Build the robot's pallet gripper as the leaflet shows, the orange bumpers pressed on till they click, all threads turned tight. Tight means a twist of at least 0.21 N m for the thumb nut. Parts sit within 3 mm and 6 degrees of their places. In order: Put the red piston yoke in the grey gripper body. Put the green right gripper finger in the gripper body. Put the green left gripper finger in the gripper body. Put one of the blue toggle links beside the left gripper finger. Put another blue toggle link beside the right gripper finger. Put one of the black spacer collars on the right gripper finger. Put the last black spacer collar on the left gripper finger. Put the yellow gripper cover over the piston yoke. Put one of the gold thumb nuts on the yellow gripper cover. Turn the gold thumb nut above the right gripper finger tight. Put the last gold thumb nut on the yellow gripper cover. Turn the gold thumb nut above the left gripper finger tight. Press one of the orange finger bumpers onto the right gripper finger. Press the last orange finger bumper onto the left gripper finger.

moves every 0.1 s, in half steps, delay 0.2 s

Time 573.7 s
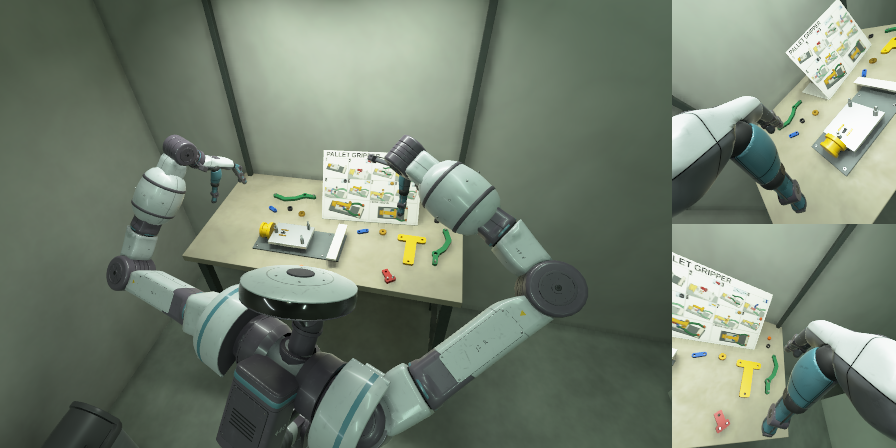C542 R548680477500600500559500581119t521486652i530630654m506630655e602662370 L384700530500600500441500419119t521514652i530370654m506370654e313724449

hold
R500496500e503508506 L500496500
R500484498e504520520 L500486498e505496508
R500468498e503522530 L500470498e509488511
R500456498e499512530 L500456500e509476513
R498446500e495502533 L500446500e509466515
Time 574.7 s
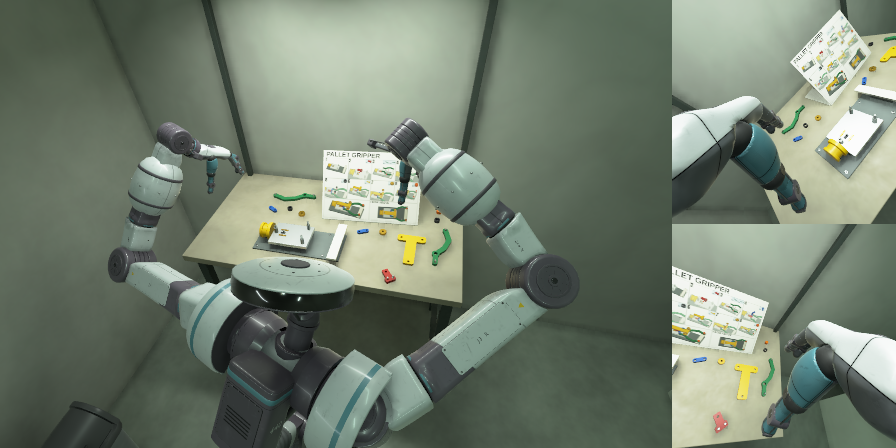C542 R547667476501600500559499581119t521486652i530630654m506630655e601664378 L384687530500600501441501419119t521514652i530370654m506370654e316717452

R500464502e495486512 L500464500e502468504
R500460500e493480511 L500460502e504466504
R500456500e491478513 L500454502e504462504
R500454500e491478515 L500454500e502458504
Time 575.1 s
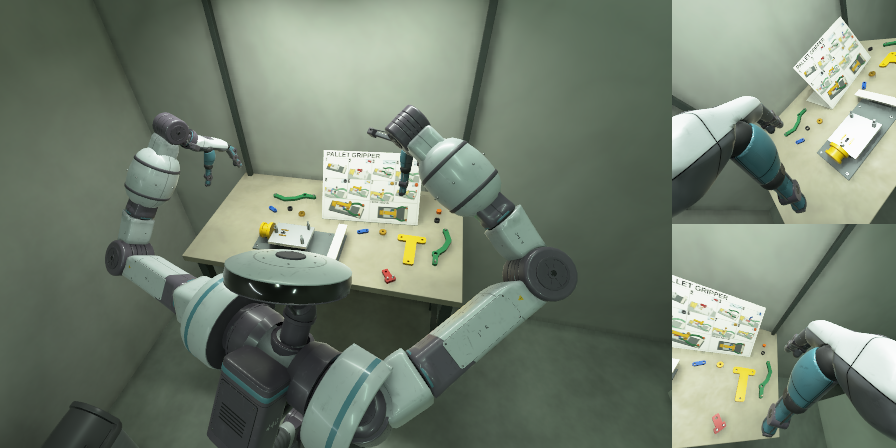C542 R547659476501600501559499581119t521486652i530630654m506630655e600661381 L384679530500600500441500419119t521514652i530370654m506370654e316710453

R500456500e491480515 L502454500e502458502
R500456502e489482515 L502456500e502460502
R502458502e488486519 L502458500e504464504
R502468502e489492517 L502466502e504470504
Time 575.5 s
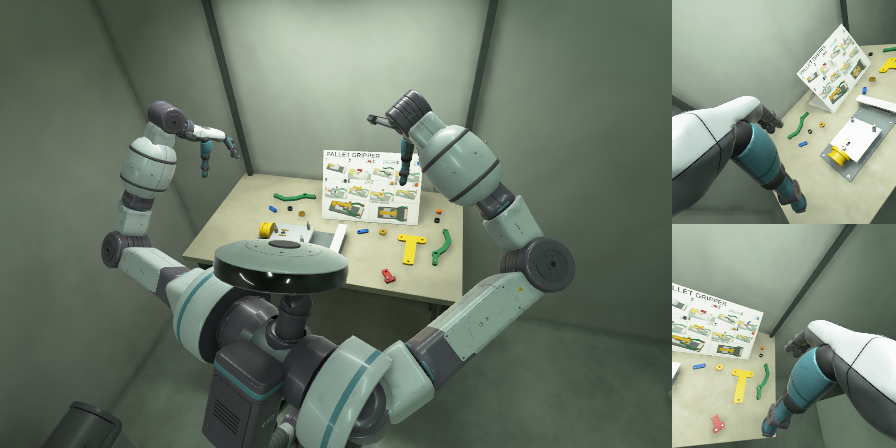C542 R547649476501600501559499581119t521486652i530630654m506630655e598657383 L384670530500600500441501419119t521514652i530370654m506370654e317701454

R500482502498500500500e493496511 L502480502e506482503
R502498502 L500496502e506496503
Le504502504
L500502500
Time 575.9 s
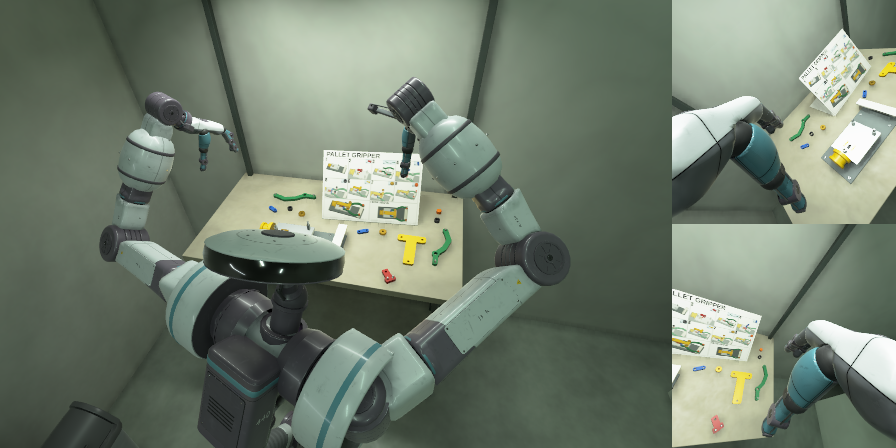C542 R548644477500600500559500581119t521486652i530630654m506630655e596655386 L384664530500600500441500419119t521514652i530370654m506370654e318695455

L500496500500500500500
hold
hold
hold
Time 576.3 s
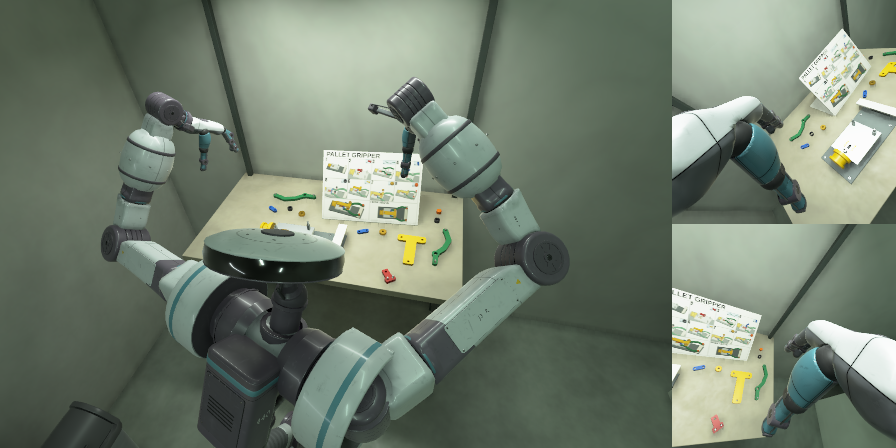C542 R548644477500600500559500581119t521486652i530630654m506630655e596655387 L384664530500600500441500419119t521514652i530370654m506370654e318695455

L502500500
L504500500
L506498499
L508498501500502500500
R500500500 L510498501e505498506
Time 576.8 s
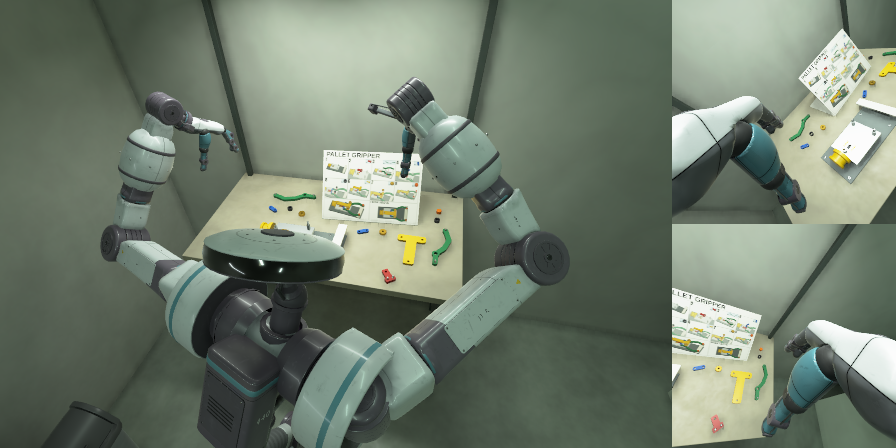C542 R548644477500600500559500581119t521486652i530630654m506630655e596655387 L384664530500600500441500419119t521514652i530370654m506370654e318695455

L512498501e507500507
L516496501502502500500e505498506
L518498500e507496509
R500500500 L518498500e505496508
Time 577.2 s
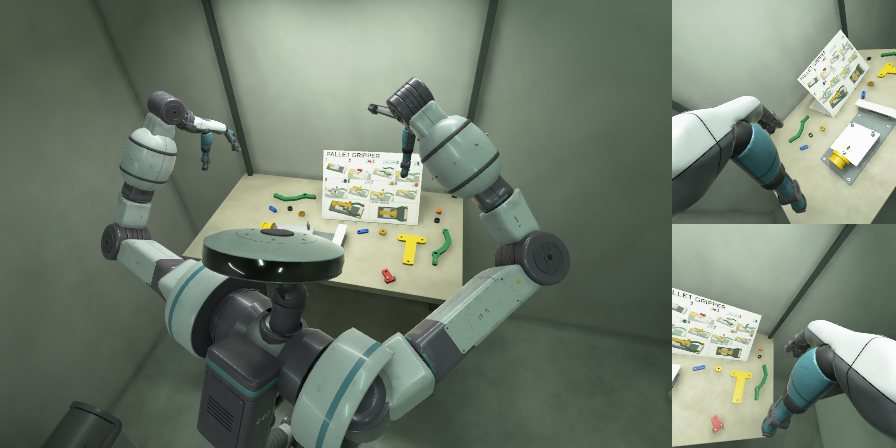C542 R548644477501600500559500581119t521486652i530630654m506630655e596655386 L386664530500600500441500420119t521514652i530370654m506370654e319695456

L520496500500502500500e505494508
L522496500500504500500e505490508
L524494500502504500500e507492509
L526496500e507494509
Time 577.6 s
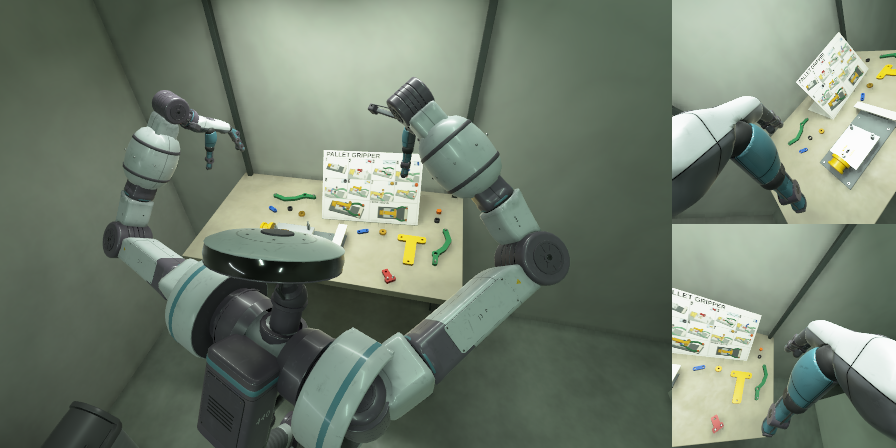C542 R548644477500600500559500581119t521486652i530630654m506630655e596655387 L390664530500600501440500420119t521514652i530370654m506370654e320694458

L528494500502502500500e507494509
L528496498502502502500e507490509
L528494498502504502500e509490513
L528496498e509490513
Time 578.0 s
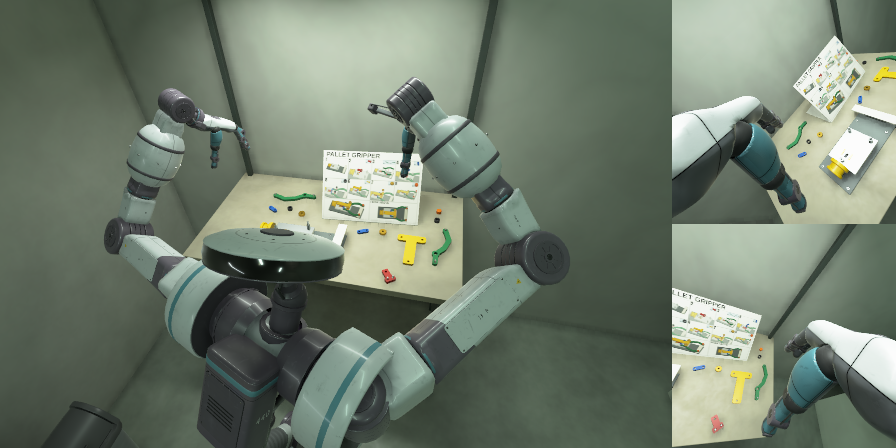C542 R548644477500600500559500581119t521486652i530630654m506630655e596655386 L395663530499600502438501422119t521514652i530370654m506370654e321692460

L530496497500504500500e505488508
L530492495502502500500e505486508
L530494495502502500500e509488511
L530496495502502500500e507490509
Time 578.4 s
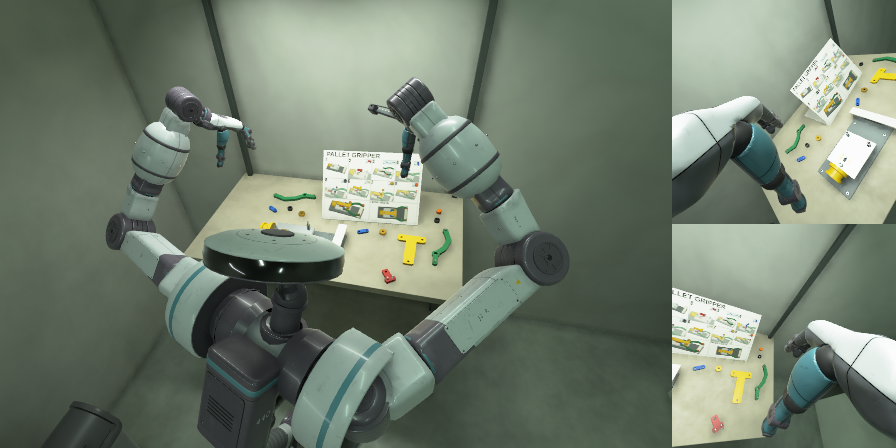C542 R548644477500600500559500581119t521486652i530630654m506630655e596655387 L401662530498600503436501423119t521514652i530370654m506370654e322689462

L528492496502502502500e505486508
L528496494502502502500e505484506
L528496494502502502500e505486506
L526494494e505482506
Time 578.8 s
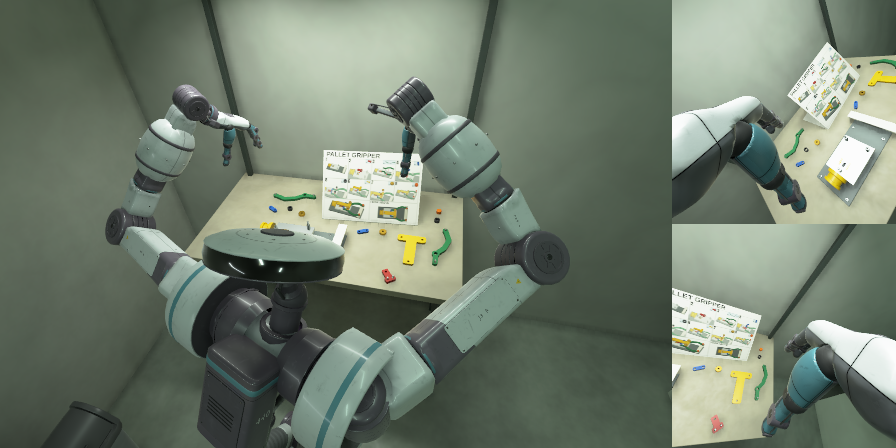C542 R548644477500600500559500581119t521486652i530630654m506630655e596655387 L407660529497600504435501424119t521514652i530370654m506370654e323686463

L526498494502502500500e505486506
L524496494502502500500e502484504
L521496492e502486504
L519496492502500502500e502486504
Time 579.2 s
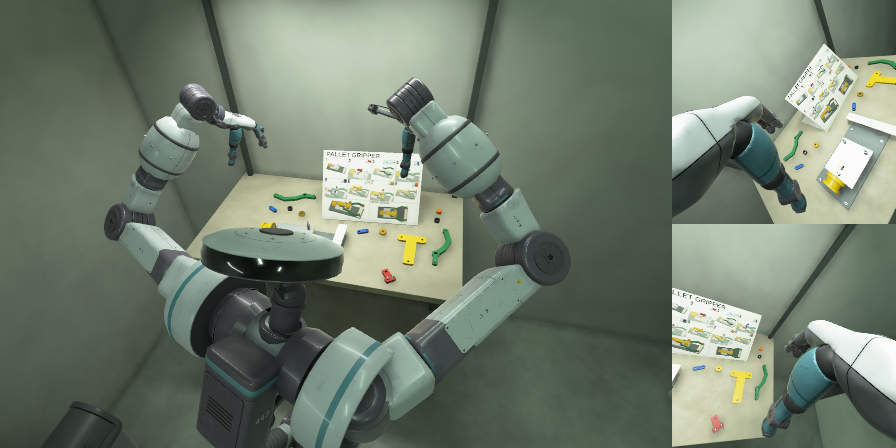C542 R548644477500600500559500581119t521486652i530630654m506630655e596655386 L412660528496600505434501425119t521514652i530370654m506370654e324682464

L519498492e502486504
L519498492e498488500
L517502492e496486498
L513500493500500500500e496482496
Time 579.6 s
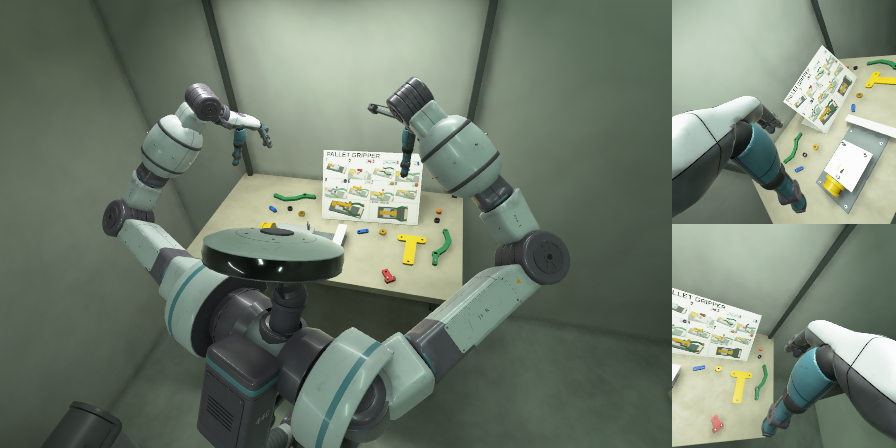C542 R548644477501600500559500581119t521486652i530630654m506630655e596655386 L416659526495600507434501425119t521514652i530370654m506370654e324679465

L511502493e494482497
L511502493e492482495
L509502493500498500500e493486495
L507504493
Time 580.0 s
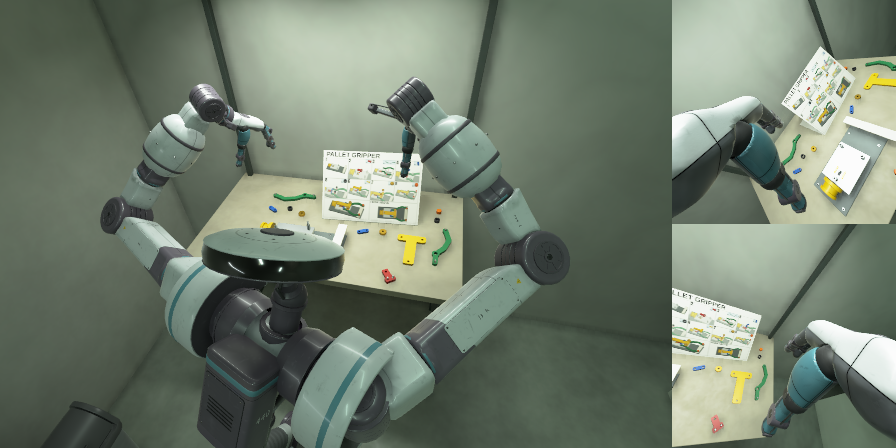C542 R548644477500600500559500581119t521486652i530630654m506630655e596655386 L419660525494600506434501425119t521514652i530370654m506370654e324676464

L505506493500498500500
L505508492500498500500
L503506494500498500500
L503508494500498500500
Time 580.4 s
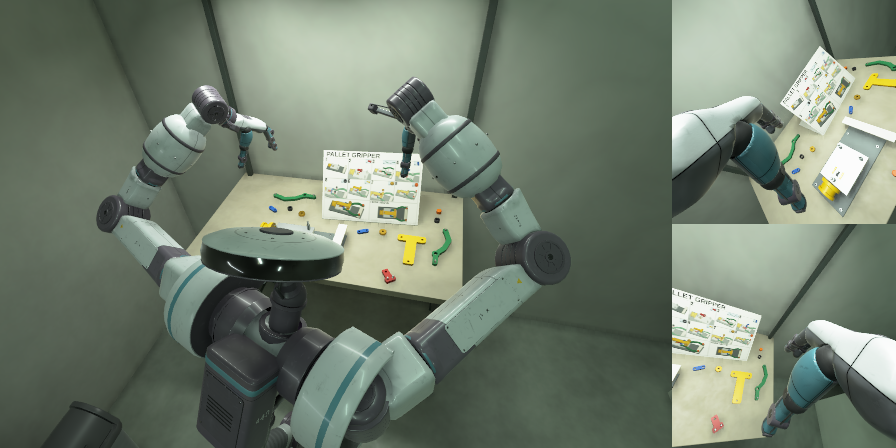C542 R548644477500600500559500581119t521486652i530630654m506630655e596655386 L420660523494600506435501424119t521514652i530370654m506370654e323674463

L501508494e491490487
L501508494498498498500e489490485
L499508494498496498500
L501510494
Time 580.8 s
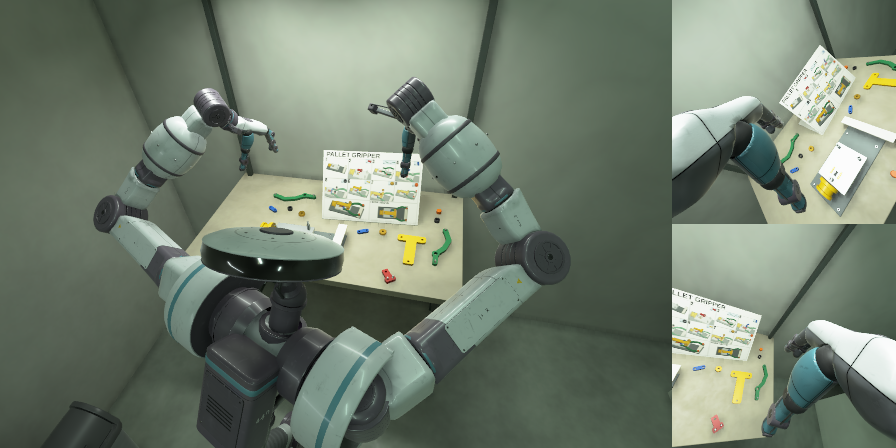C542 R548644477500600500559500581119t521486652i530630654m506630655e596655386 L421662522494600506436501423119t521514652i530370654m506370654e322673462

L501512494500498498500e491492487
L499510494498498498500e491496489
L497510494498498498500e493500491
L500508496498498498500e489490487
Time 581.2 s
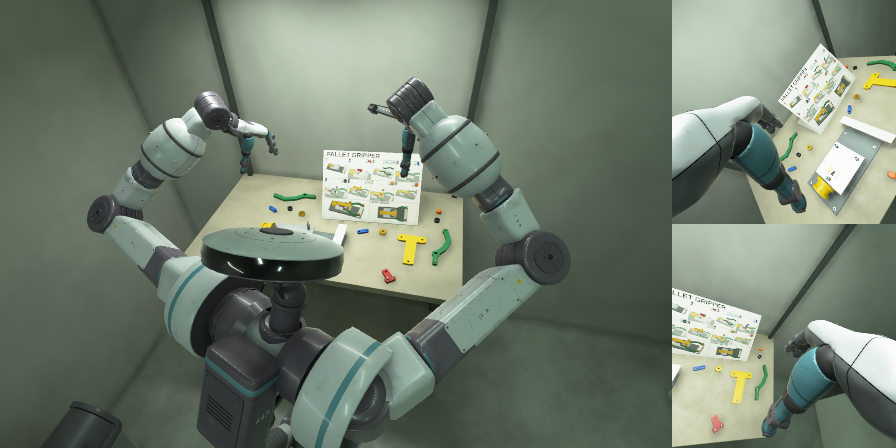C542 R548644477500600500559500581119t521486652i530630654m506630655e596655386 L421664521495600505438501422119t521514652i530370654m506370654e319671459

L500512496498498498500e487490485
L500508496498498496500e489490487
L499512494
L500510496500498498500e491500493
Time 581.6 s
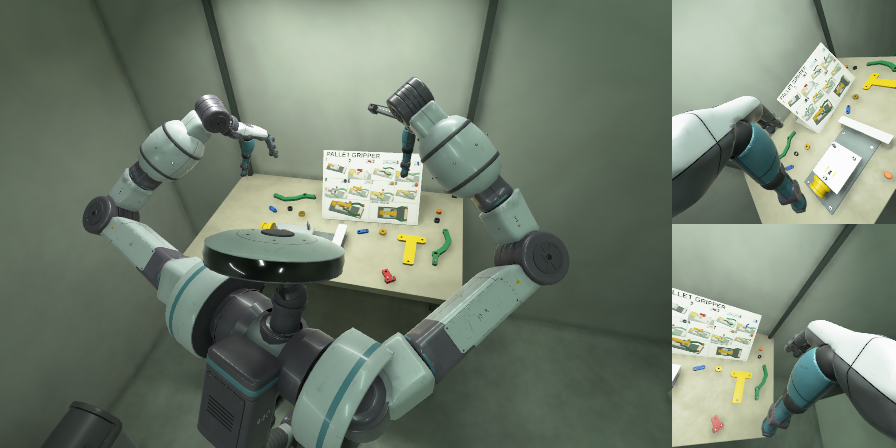C542 R548644477500600500559500581119t521486652i530630654m506630655e596655387 L421666520496600504439500421119t521514652i530370654m506370654e318670457

L500512496498498498500
L500508496498498498500e496506498
L500510498498498498500
L500508498e496506498
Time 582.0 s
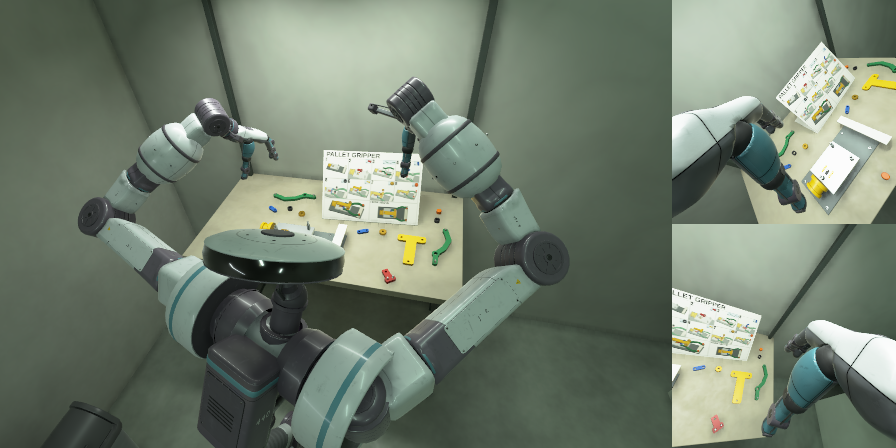C542 R548644477500600500559500581119t521486652i530630654m506630655e596655387 L421668519497600503440501420119t521514652i530370654m506370654e316669455

L500508498498498498500
L500506496
L500506498
L500504498500500498500
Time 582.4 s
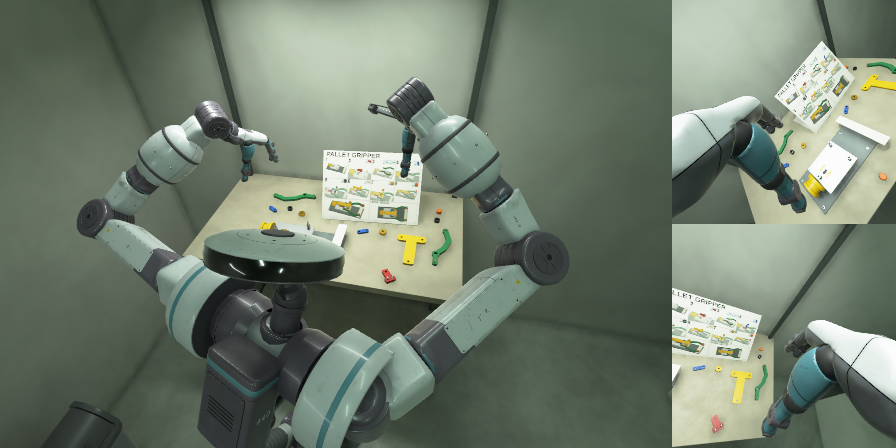C542 R548644477500600500559500581119t521486652i530630654m506630655e596655387 L421670518499600501441500419119t521514652i530370654m506370654e315670454

L500504498e498506502
L500504498
hold
L500504500498500500500
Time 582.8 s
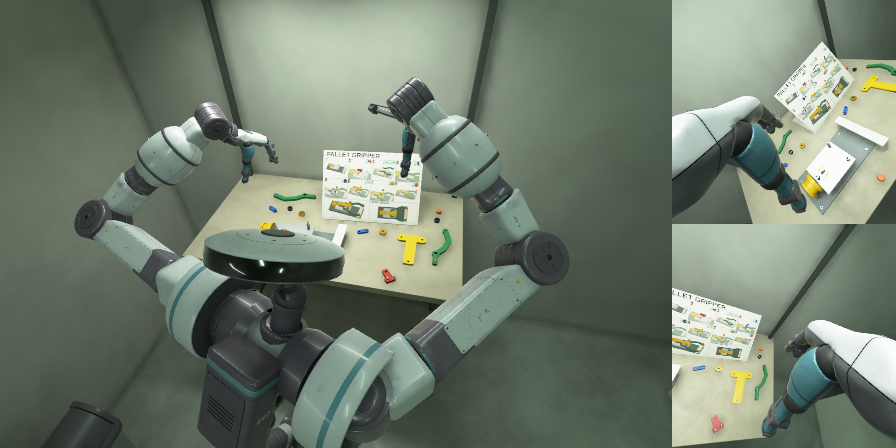C542 R548644477500600500559500581119t521486652i530630654m506630655e596655387 L421671518500600501441500419119t521514652i530370654m506370654e315670453

hold
hold
hold
hold
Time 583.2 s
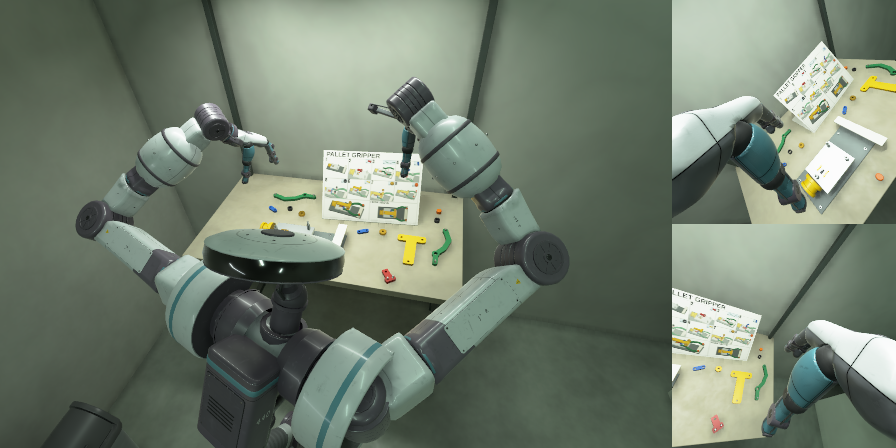C542 R548644477500600500559500581119t521486652i530630654m506630655e596655387 L421672517500600500441500419119t521514652i530370654m506370654e315671453

Li501500500
Li502500500m501500500
Li503500500m502500500
Lm503500500
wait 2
Li501500500
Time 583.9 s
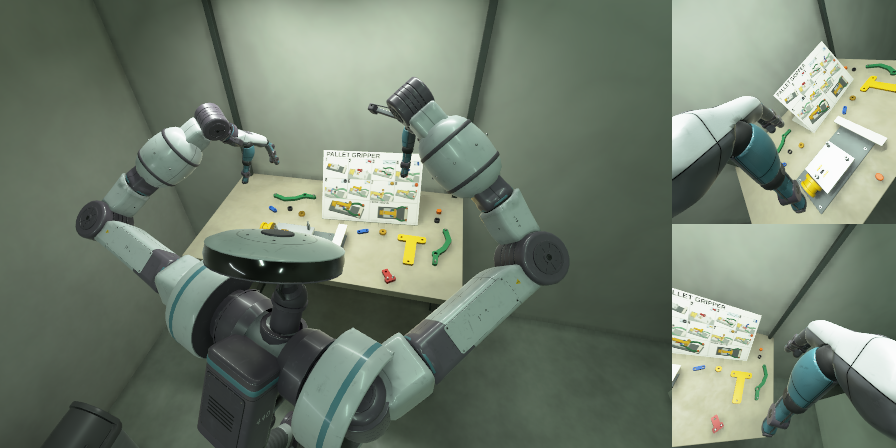C542 R548644477500600500559500581119t521486652i530630654m506630655e596655387 L421672517500600500441500419119t521514652i533371654m508370654e315671453

hold
R504500496 L506502497t500498501i500505501m500502500
R514504481500496500500e519490466 L521514492500502500500t500495501i500508501m500506500
R527510461500492500500e536480433 L543526482500506500500t500492501i500510500m500509500
R545514440500490500500e551470395 L564540472500510500500t500490501i500510500m500510500
R556518425500488502500e556462365 L581548465500512500500t500489501i500510500m500510500
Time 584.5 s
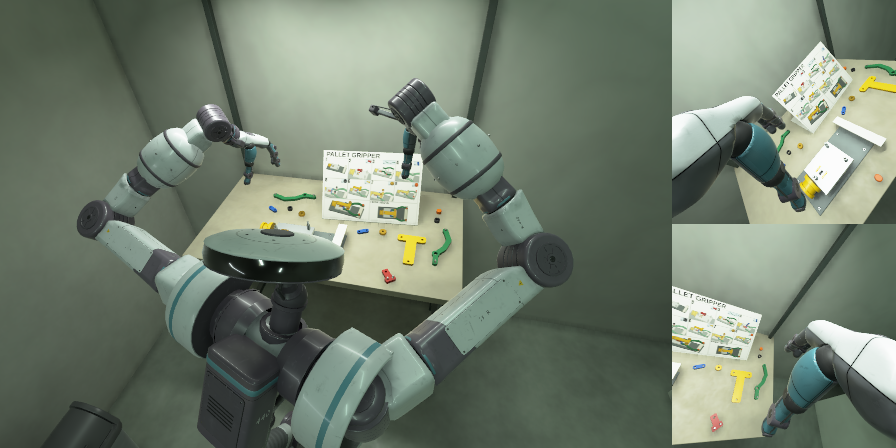C542 R549645475501600499557500582119t521486652i530630654m506630655e597655385 L423673517500600500441500420114t521511652i533378655m509374654e315671454

R564520410500486502500e557472346 L595560459500516500500i500510500m500510500
R570524401502484502500e553506349 L603566457500516500500i500510500m500511500
R575528399500484502500e548538359 L609572456500516500500t500498498i500510500m500511500
R577528399500482502500e538550366 L611572456500516498500t500495499i500511500m500511500
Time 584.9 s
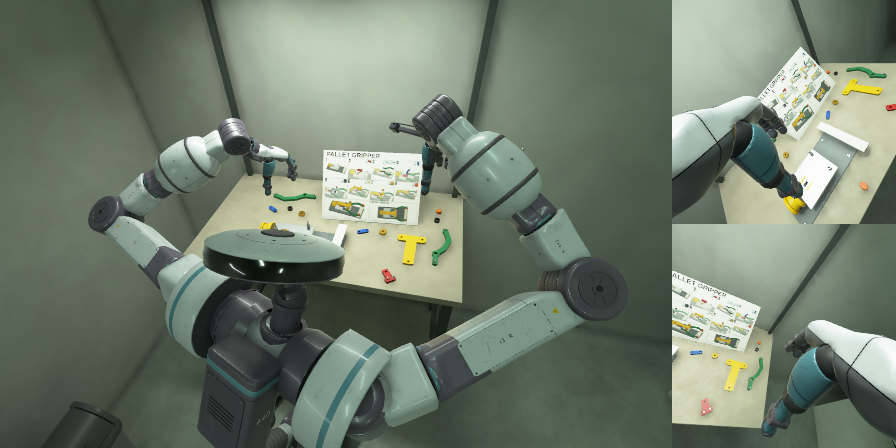C542 R560648459501600500550500587119t521486652i530630654m506630655e608648360 L440684510500600500433500425088t522498655i533391655m509387654e320673460

R577528397498482502500e530548361 L611572456500518498500t500491500i500511500m500511500
R575528395498482502500 L608574454500518500500t500490500i500511500m500511500
R575524393500484500500 L608570454500518500500t500489500i500511500m500511500
R575526395500484500500 L608574454500518500500t500490500i500505500m500510500
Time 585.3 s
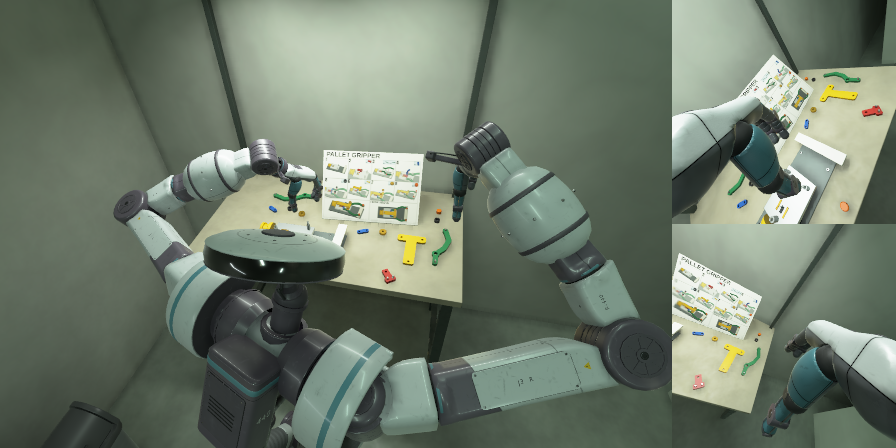C542 R575654439501600500539500592119t521486652i530630654m506630655e616656333 L462698501500600500425500434068t522491653i533405655m509401655e331678472

R575528395498482502500 L607574456500516498500t500490500i500504500m500505500e589542556
R575528397498482502500 L607576456500516498500t500489500m500504500e593542552
R575528397498482500500 L606574454500516498500t500499500i500501500m500501500e597546548
R575526397498482500500 L606576454500518500500t500492499i500505499m500506499e600552543
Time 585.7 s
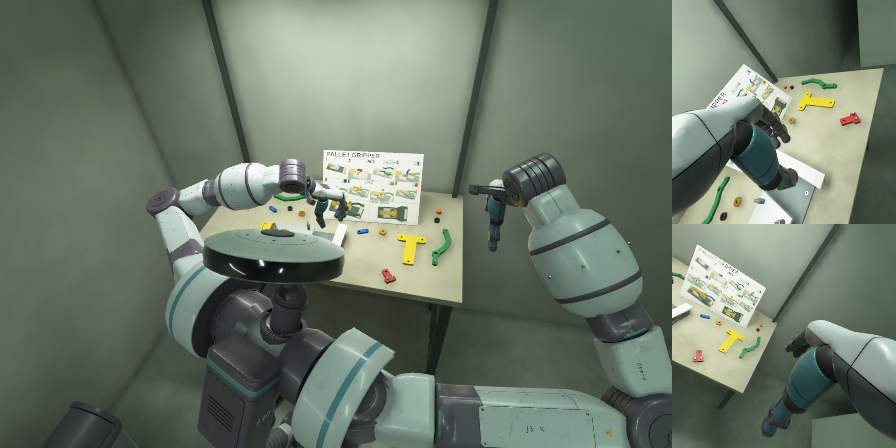C542 R590660418500600500527499596119t521486652i530630654m506630655e616666305 L484713492499600500418499443046t522479654i533413655m509412654e349686484

R575526397500482502500 L607576456500516500500t500498500i501500500m500501500e602556537
R575526397500484502500 L605578457502516498500t500495500i500499500e603554529
R573528399500484500500 L603580457502516498500t500490498i499503499m500503499e598554523
R568524404498484500500 L597576459502516498500t500498500i500499500m500499500
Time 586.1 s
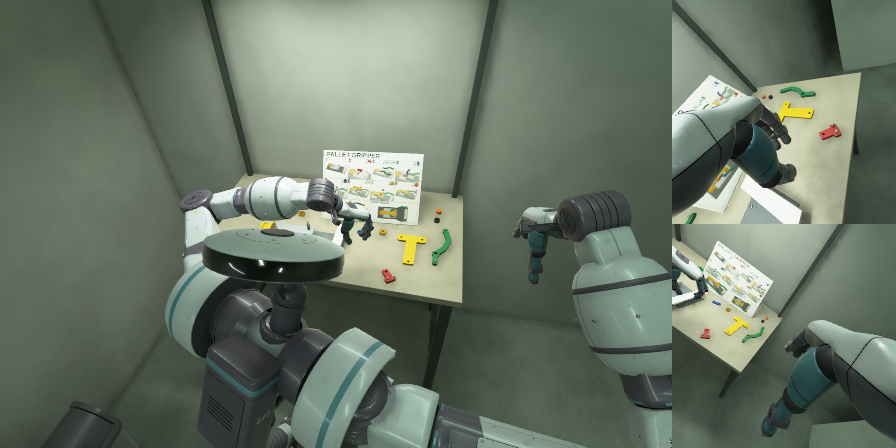C542 R605665397500600501515499599119t521486652i530630654m506630655e610671278 L505728483499600499412499453036t522473653i534415654m509416654e369696493

R561520414498486500500 L585572464500514498500
R552518427498488500500 L570564472500512498500
R541514444500490500500 L550556479500508498500
R531512459500494500500 L533544487
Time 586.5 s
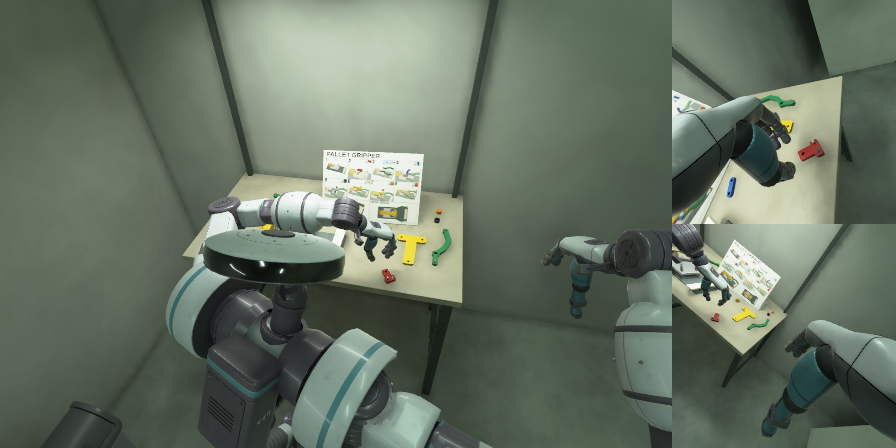C542 R618670378500600501504499600119t521486652i530630654m506630655e600672259 L524743475500600500407500462034t522469653i534414654m509415654e389707497

R516506476 L516526495502502500500
hold
L500500502
hold
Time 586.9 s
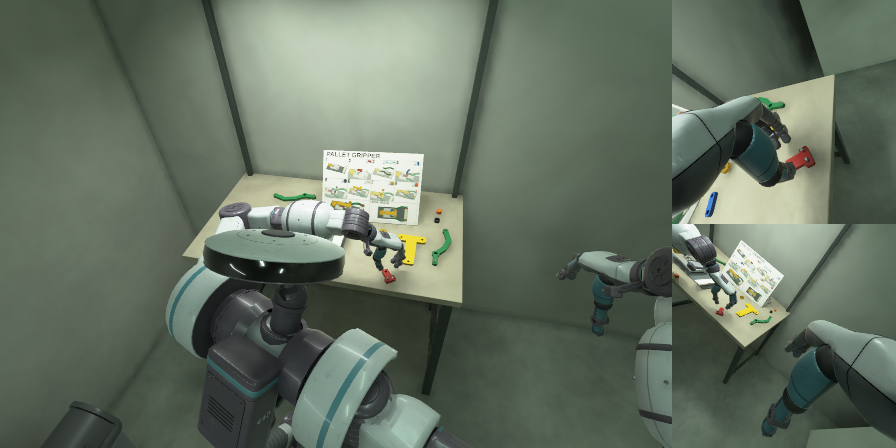C542 R623672370500600501500499600119t521486652i530630654m506630655e596672252 L530751473499600500406500465035t522470653i534414654m509414654e396713497

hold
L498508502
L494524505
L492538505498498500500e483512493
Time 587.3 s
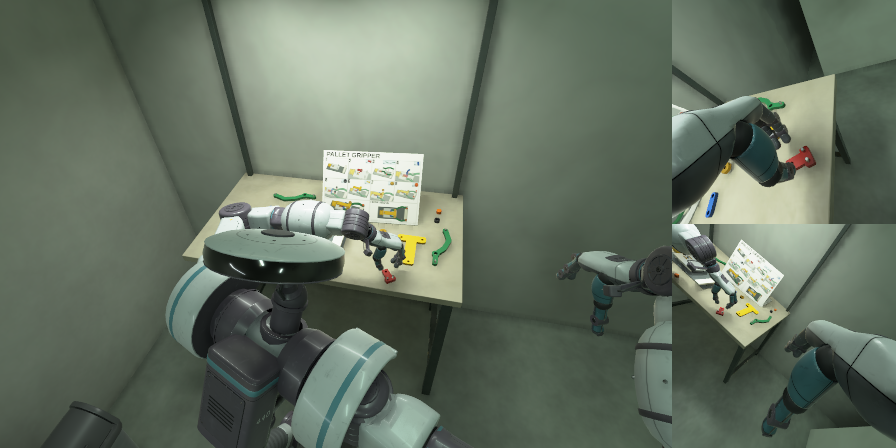C542 R623672371500600501500499600119t521486652i530630654m506630655e596672252 L530751473500600501406500465035t522470653i534414654m509414654e396713497

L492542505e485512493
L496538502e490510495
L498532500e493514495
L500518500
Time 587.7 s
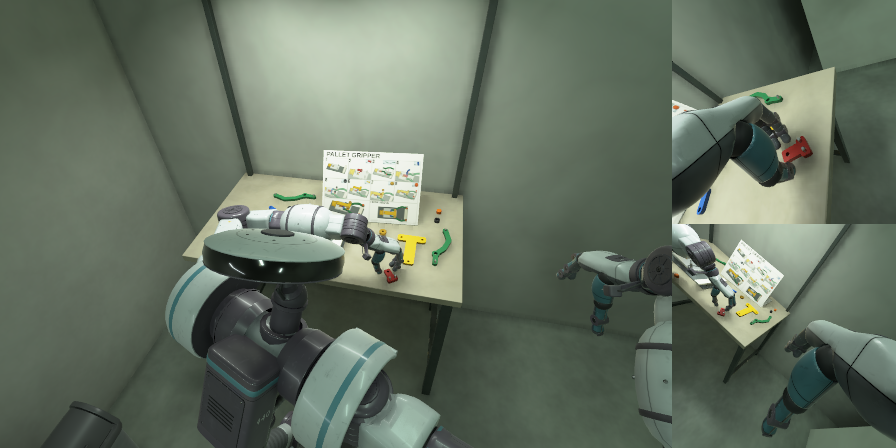C542 R623672371500600501500499600119t521486652i530630654m506630655e595672251 L529758474500600500407500464035t522470653i534414654m509414654e394715496

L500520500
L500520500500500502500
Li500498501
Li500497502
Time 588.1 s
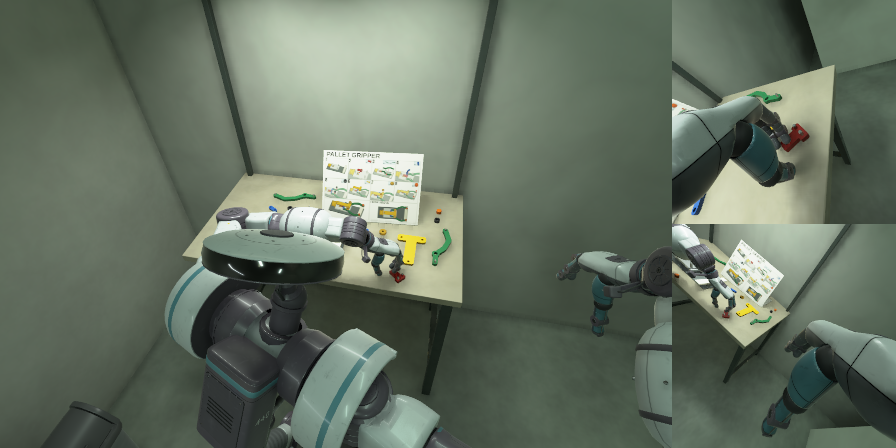C542 R623672370500600501500499600119t521486652i530630654m506630655e595672251 L529760474501600500407501464034t522470653i534416653m509414654e393716495

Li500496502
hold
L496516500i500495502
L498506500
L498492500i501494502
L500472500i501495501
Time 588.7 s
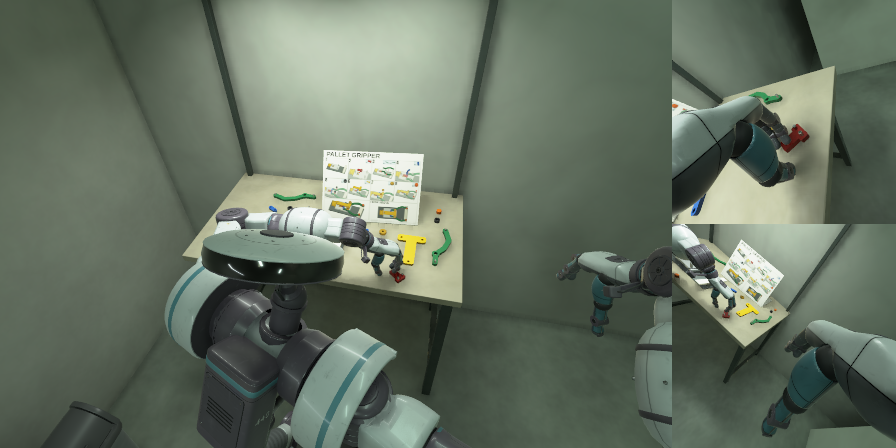C542 R623672370500600501500499600119t521486652i530630654m506630655e595672251 L529760474502600500407502464034t522470653i533416654m509414654e392717495

L502454500i501498500
L500450500i500502499
L500460500i500503499
R500500500 L500478500
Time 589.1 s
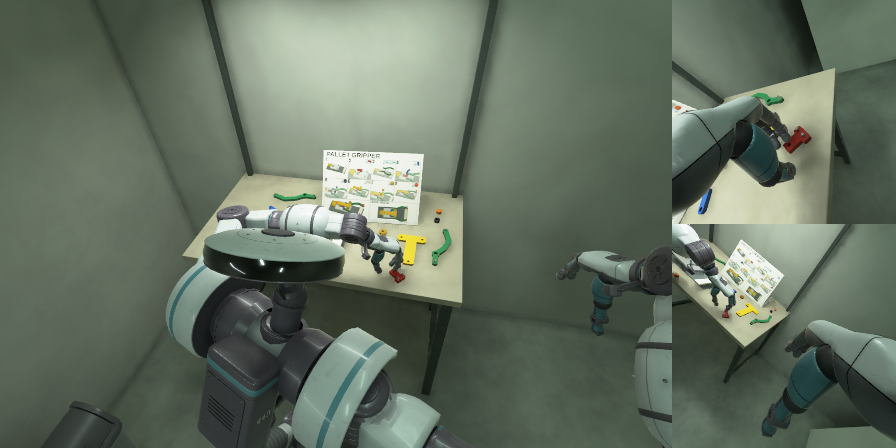C542 R623672371500600500500500600119t521486652i530630654m506630655e596672252 L529755474500600500407500464037t522470653i534411656m509414654e394714496

hold
hold
hold
L500498500e498492502
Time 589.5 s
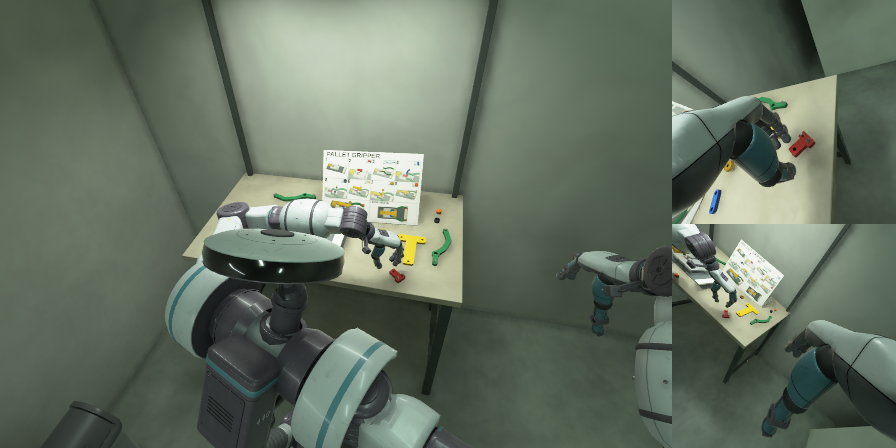C542 R623672371500600501500499600119t521486652i530630654m506630655e596672252 L529749474500600500407500464036t522470653i534413655m509414654e395712497

L498482500e502486504
L500466500500498500500e507480507
L510456499500490500500
L524460498500478500500
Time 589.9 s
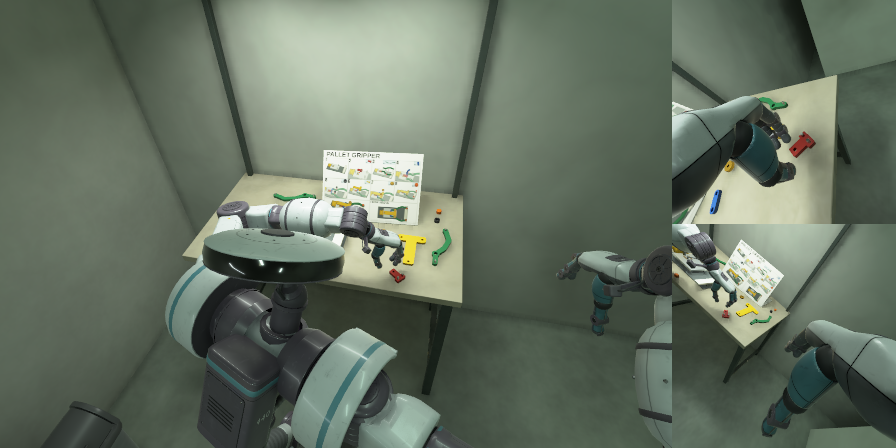C542 R623672371500600501500499600119t521486652i530630654m506630655e596672252 L529748474500600500407500464036t522470653i534413655m509414654e395711497

L536492497500468500500
L540530496500464500500
L530552497500472500500
L516550499502484500500
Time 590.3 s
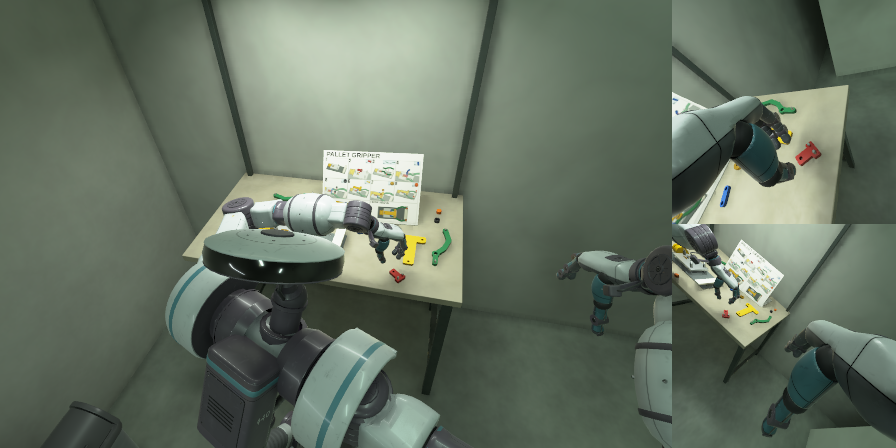C542 R623672371500600500500500600119t521486652i530630654m506630655e596672252 L533742474500600500412500452036t522470653i534413655m509414654e402709498

R498498500500498500500 L504532500
L500512500502498500500
hold
hold
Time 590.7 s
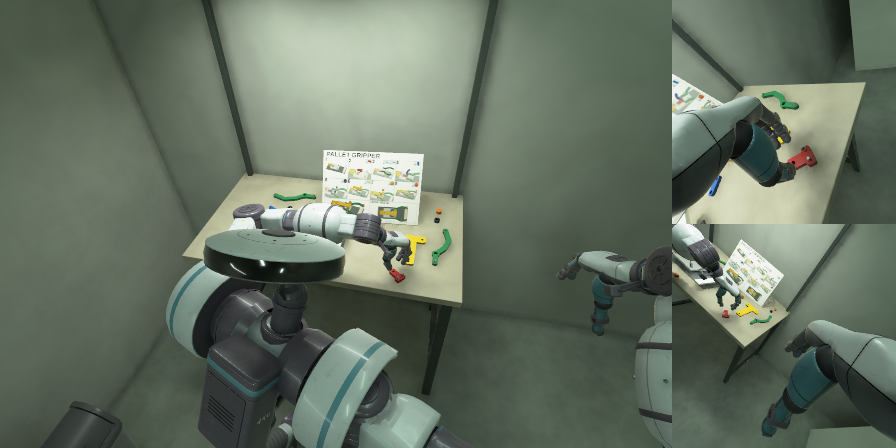C542 R623672371500600500500500600119t521486652i530630654m506630655e596672252 L537751474500600500419500441036t522470653i534413655m509414654e408715497

hold
L498518500e496500498
L498534498
L496546500
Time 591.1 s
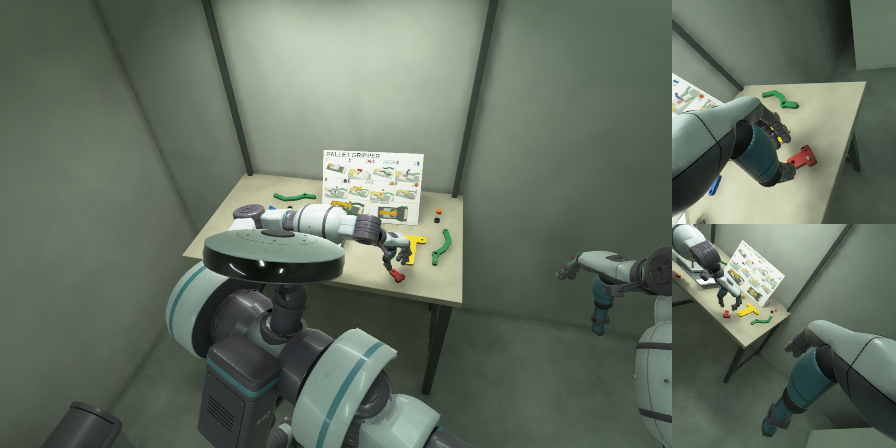C542 R623672371500600500500500600119t521486652i530630654m506630655e596672252 L537751474500600500420500441036t522470653i534413655m509414654e408716497

L498544500
L500534500
L500526500
L500516500
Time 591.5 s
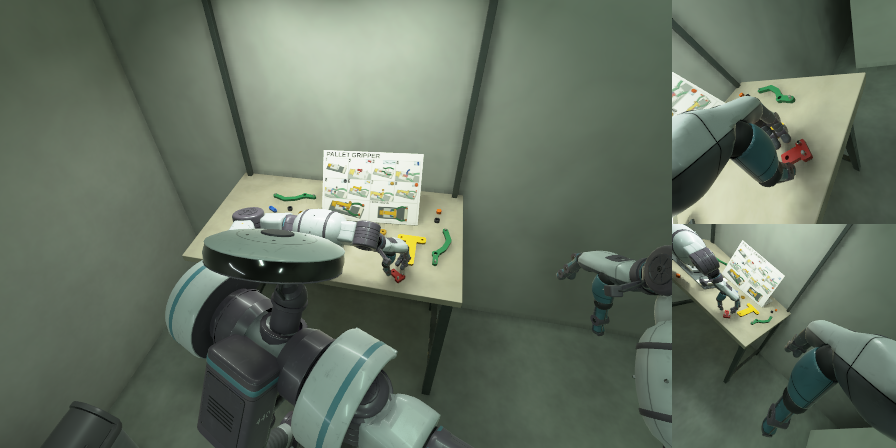C542 R623672371500600500500500600119t521486652i530630654m506630655e596672252 L536758474500600500420500441036t522470653i534413655m509414654e406718496

L500510500
L500504500
L500502500
hold
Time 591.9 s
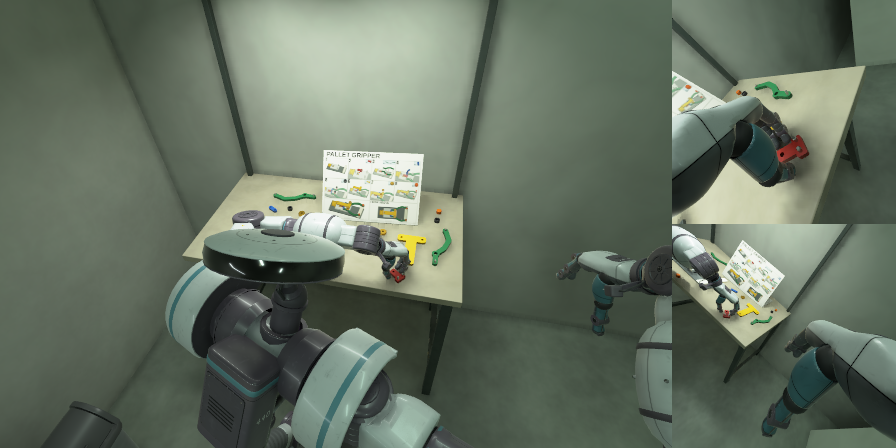C542 R623672371500600500500500600119t521486652i530630654m506630655e596672252 L536762473500600500420500441036t522470653i534413655m509414654e406720495

hold
L500504500
L500506500
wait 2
Lt500497500i499505500m500503500
Lt500495500i499506500m500504500
Li500506500m500504500
Lt500494500i500506500m500504500
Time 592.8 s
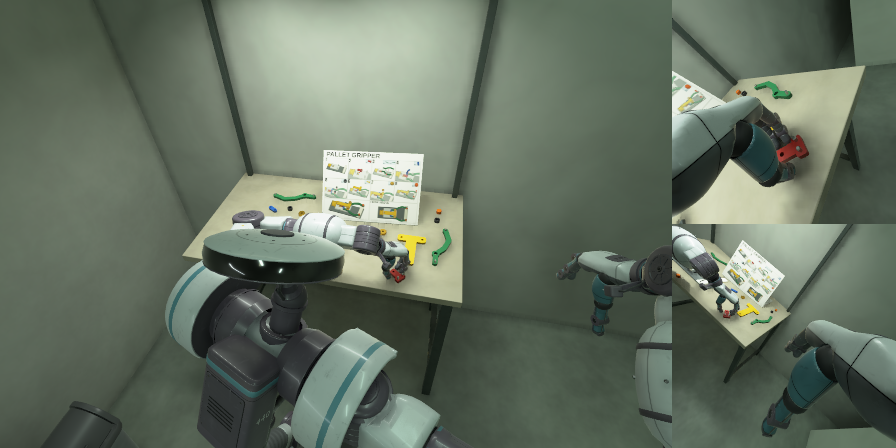C542 R623672371500600500500500600119t521486652i530630654m506630655e596672252 L536762473500600500420500441034t521470653i534416655m509416654e406721495

Lt500494500i500506500m500504501
Li500507499m500504500
Lt500493500i500507500m500505500
Lt500497500i500501500m500506500
